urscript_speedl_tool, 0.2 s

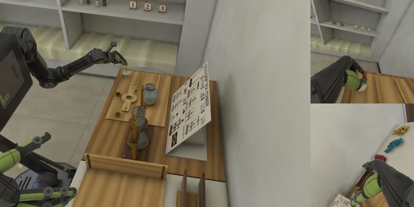R -155 393 246, 73 29 63, 54 33 -78, 96, tips 15 -12 123, 21 106 124, 4 106 125, -13 107 122, -28 104 102. L -125 803 1210, 72 68 16, 22 0 -98, 0, tips 15 -36 124, 16 -59 125, 7 -44 67, -10 -40 59, -21 -40 54. Base. Camera 1699, 5 68 73, 100 -7 0

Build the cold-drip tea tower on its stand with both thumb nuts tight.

speedl(in_tool([0.000, 0.000, 0.000, 0.00, 0.00, 0.00]), a=5) # right
rq_move(0) # right
set_thumb([0.000, 0.000, 0.000]) # right
set_index([0.000, 0.000, 0.000]) # right
set_middle([0.000, 0.000, 0.000]) # right
set_ring([0.000, 0.000, 0.000]) # right
set_little([0.000, 0.000, 0.000]) # right
speedl(in_tool([0.038, 0.000, -0.036, 0.00, 0.00, 0.00]), a=5) # left
rq_move(255) # left
set_thumb([0.000, 0.000, 0.000]) # left
set_index([0.000, 0.000, 0.000]) # left
set_middle([0.000, 0.000, -0.012]) # left
set_ring([0.001, -0.005, -0.006]) # left
set_little([-0.002, 0.001, -0.006]) # left
set_base([0.000, 0.000, 0.00])
